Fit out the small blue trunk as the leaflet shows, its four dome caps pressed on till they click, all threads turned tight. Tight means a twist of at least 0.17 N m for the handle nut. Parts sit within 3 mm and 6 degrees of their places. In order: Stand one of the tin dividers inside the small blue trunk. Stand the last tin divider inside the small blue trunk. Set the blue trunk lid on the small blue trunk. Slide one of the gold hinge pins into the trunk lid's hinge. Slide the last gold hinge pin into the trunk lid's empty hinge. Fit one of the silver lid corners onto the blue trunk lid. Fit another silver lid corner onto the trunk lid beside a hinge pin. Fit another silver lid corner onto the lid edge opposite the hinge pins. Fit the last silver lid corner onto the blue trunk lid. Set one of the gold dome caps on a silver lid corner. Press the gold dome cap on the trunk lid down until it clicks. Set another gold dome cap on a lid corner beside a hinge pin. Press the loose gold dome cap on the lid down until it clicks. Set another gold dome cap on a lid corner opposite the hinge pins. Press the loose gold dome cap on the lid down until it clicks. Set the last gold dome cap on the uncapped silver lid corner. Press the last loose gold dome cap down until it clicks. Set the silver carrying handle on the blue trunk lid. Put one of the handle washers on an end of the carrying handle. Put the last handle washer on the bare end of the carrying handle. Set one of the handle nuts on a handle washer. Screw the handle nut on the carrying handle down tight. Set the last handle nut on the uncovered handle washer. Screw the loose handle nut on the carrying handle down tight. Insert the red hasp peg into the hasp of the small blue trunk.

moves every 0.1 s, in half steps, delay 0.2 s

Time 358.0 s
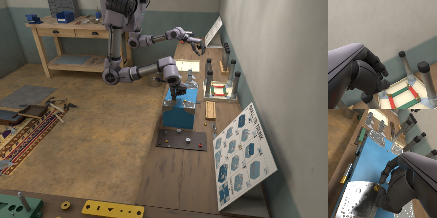C533 R514666533500600500544500590000t516534608i522555610m505544574r489540566l473538559e429626529 L561636638537587467412544516007t515464624i521442626m505442625r489460566l473462560e444622669

Rt500504500i500496500
Rt500504500
Rt500504500
R500504500t500504500
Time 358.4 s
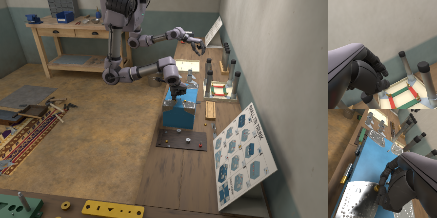C533 R514666533500600500544500590000t515538608i521550610m505544574r489540566l473538559e429626529 L561636638537587467412544516007t515464624i521442626m505442625r489460566l473462560e444622669

R500508500t501501499i500497499
R500512500t501502498i500496498m500500497r500501498l500500498
R500512500r500500497
R500514500t501506498i500495497m500500497r500500497l500500497
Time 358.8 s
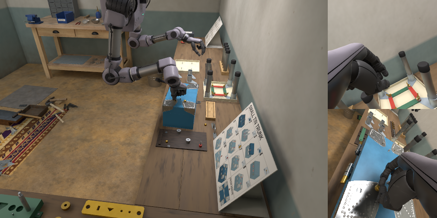C533 R514667533500600500544500590000t515539608i521550610m505544574r489540565l473538559e429626529 L561636638537587467412544516007t515464624i521442626m505442625r489460566l473462560e444622669

R500518500t502512494i499489493m500500497r500500497
Rt503518490i499484488m500500497r500500497l500500498
Rm500500497r500500497l500500498
R498502498m500500497r500500497l500500498
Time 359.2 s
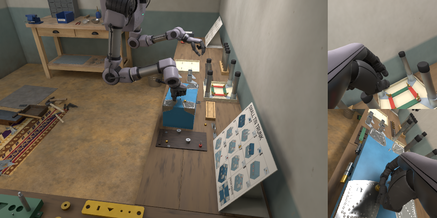C533 R514668534500600500544500590000t515541606i521549607m505544569r489540561l473538556e429626529 L561636638537587467412544516007t515464624i521442626m505442625r489460566l473462560e444622669

R498490498i499485490m500500497r500501497l500501498
R500490498i499485489m500500497l500501498
R500494500t505516491m500500497r500501498l500501498
Ri499487490m500501498r500501499l500501498
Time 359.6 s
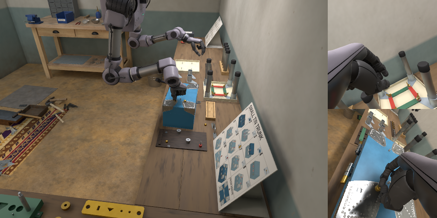C533 R514666533500600500544500590000t513542606i521547608m505544565r488541558l473538553e429626529 L561636638537587467412544516007t515464624i521442626m505442625r489460566l473462560e444622669

Rt505514493i499488491r500501499
Rt505513494i499489492r500501500l500501499
Rt505512494l500501500
Rt504509495i499492494m500500501r500500501l500500501
Rt503499499i500503498m500499505r500499504l500499504
Rt501487502i501515501m500499509r500497507l501498506
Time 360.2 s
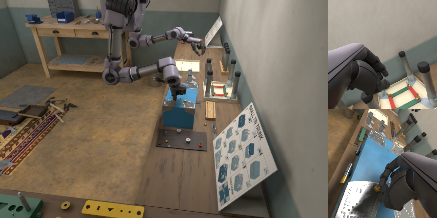C533 R514666533500600500544500590000t513543607i521548608m505545564r488542557l472540552e429626529 L561636638537587467412544516007t515464624i521442626m505442625r489460566l473462560e444622669

Rt501484502i502518502m500499509r500498507l500498507
Rt500486501i501514502r500499506
Rt501493500i501506501
Rt501498500i500501500
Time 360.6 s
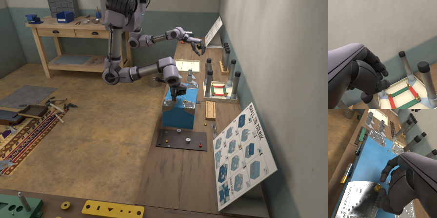C533 R514666533500600500544500590011t514529608i523565610m505543573r489540565l473537559e429626529 L561636638537587467412544516007t515464624i521442626m505442625r489460566l473462560e444622669

Rt501500500
R500504500i500499500
R500510500t501501500
R500516500t500501500i500499500
R500518500
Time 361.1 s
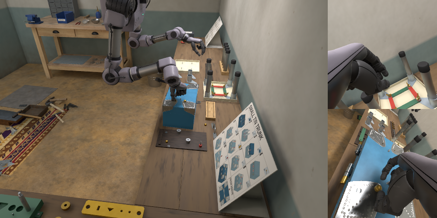C533 R514667533500600500544500590013t515527608i523566610m505543574r489540566l473537560e429626529 L561636638537587467412544516007t515464624i521442626m505442625r489460566l473462560e444622669

R500514500
hold
hold
hold
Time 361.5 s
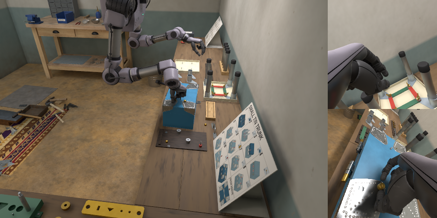C533 R514670533500600500544500590012t515528608i523565610m505543574r489540566l473537560e429626529 L561636638537587467412544516007t515464624i521442626m505442625r489460566l473462560e444622669

Rt500502500i500496500
Rt500504500i499495500
Ri499495500
Rt500503500i499495500
Rt500502500i499495500
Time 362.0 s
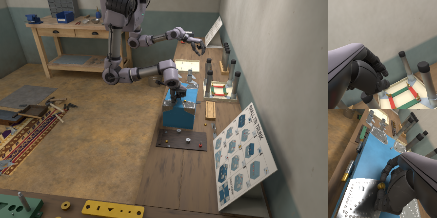C533 R514670533500600500544500590006t515531608i522560610m505543574r489540566l473537560e429626529 L561636638537587467412544516007t515464624i521442626m505442625r489460566l473462560e444622669

Rt500502500i499495500
Rt500503500i500500499
Rt501501499i500498498r500500499
Rt501503498i500495497m500500497r500500497l500500498
hold
R500498500t500503499m500500497r500500497l500500497
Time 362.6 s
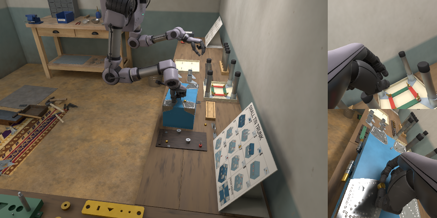C533 R514670533500600500544500590003t516533608i522557610m505543573r489540565l473537559e429626530 L561636638537587467412544516007t515464624i521442626m505442625r489460566l473462560e444622669

R500494498m500500497r500500497
R500492498m500500497r500500497l500500498
Ri500495498m500500497r500500497l500500498
Rm500500497r500501497l500500498
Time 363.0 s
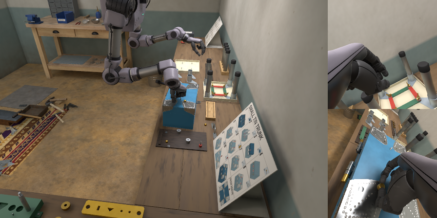C533 R514669534500600500544500590002t515534608i522557610m505543569r489540561l473537556e429626529 L561636638537587467412544516007t515464624i521442626m505442625r489460566l473462560e444622669

Rm500500497l500501498
Rm500501498l500501498
Rt500501499i500497498l500500499
Rt500500499i500500499m500500502r500499501l500499501
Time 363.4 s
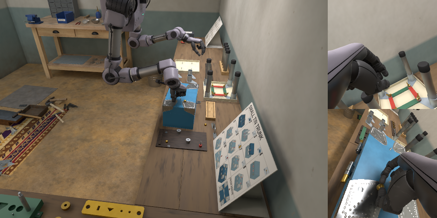C533 R514669534500600500544500590002t515534608i522557610m505544565r488541558l473538553e429626529 L561636638537587467412544516007t515464624i521442626m505442625r489460566l473462560e444622669

Rt500499500i500501500
Ri500501500
Rt500498501i500501500
Rt500498500i500501500
Rt500495500i500506500
Rm500500503r500500503l500500503
Rt500498500i500504499m500500505r500500505l500500504
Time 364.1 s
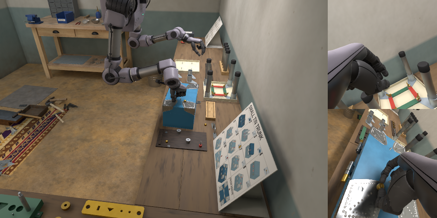C533 R514669533500600500544500590005t515532608i522559610m505544567r489540559l473537554e429626529 L561636638537587467412544516007t515464624i521442626m505442625r489460566l473462560e444622669

Rm500500505r500500505
Rt500500501m500500504l500500502
Rr500500502
Rl500500501
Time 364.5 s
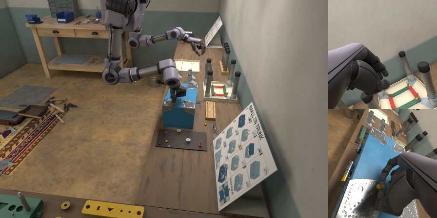C533 R514669533500600500544500590010t515529608i522564609m505544572r489540564l473537558e429626529 L561636638537587467412544516007t515464624i521442626m505442625r489460566l473462560e444622669

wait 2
Lt500501500i500498500m500501500
Lt500511502i501486503m500508493
Lt500528503i503470503m500516476
Lt501537500i504461499m500514460
Lt500536496i503468496m500504461
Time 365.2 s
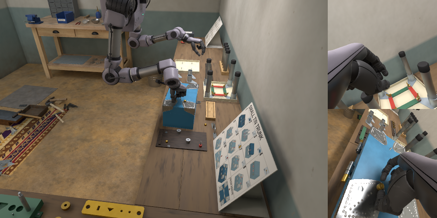C533 R514669533500600500544500590010t515528609i522564609m505544574r489540566l473537559e429626529 L561636638537587467412544516014t515470626i522433628m505448620r489460566l473462560e444622669

Lt500523496m500499477
hold
Lm500499497
Lm500499498
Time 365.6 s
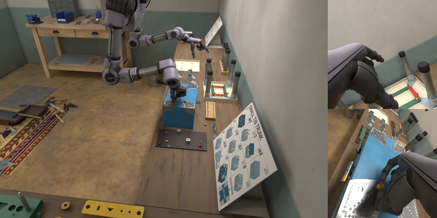C533 R514669533500600500544500590010t515528609i522564609m505544574r489540566l473537559e429626529 L561636638537587467412544516069t515510624i526396625m505457577r489460566l473462560e444622669

R502486498500502500500 L496506503500496502500t501497501i500503501
R503462495500504500500 L487520510503488506500t500494501i499507501
R513446478500516500500 L478536515504478512500t500491501i499510501
R528446456500534500500 L470546520504470516500t500490500i499510500
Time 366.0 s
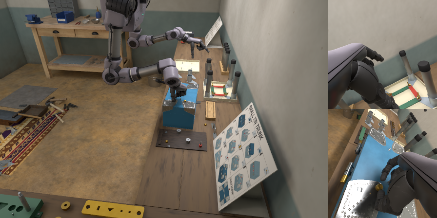C533 R515665533500600500546500589010t515528609i522564609m505544574r489540566l473537559e429626528 L560638639537588469410542513066t515509624i525399626m505456575r489460566l473462560e442622667

R538448438502546498500 L467554523506466517500t500490499i499509498
R541452434502550498500 L465556523506464517500t500489493i499510493
R543452434502552498500 L467552523506468515500t500489489i499510489
R543452434499552496500 L476540517506474511500t500490485i499509486
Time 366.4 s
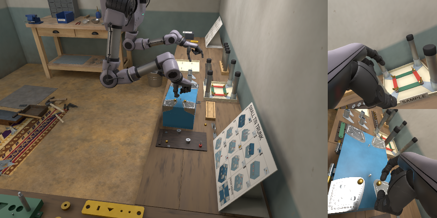C533 R522654521500600501570499571010t515528609i522564609m505544574r489540566l473537559e429624512 L553649645532593481405531492045t515495623i524413623m505456575r489460566l473462560e434623654

R544452436499550496500 L485524512505484507500t500490490i499509491
R543450434500550498500 Lt500490495i499509495
R540456440500546498500 L500502502500498502500t500490499i499510499
R530468456500536498500 Lt500494500i499505500
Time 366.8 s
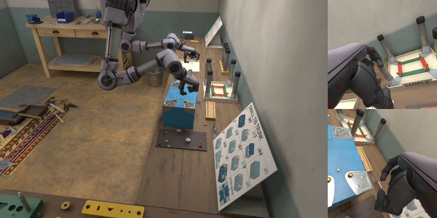C533 R531643507502600501592498539010t515528609i522564609m505544574r489540566l473537559e432620498 L549655647528595487405526481025t515481609i523426610m505456575r489460566l473462560e432623648

R517480474500524498500 Li499505500
R506490487
hold
Lt500499500
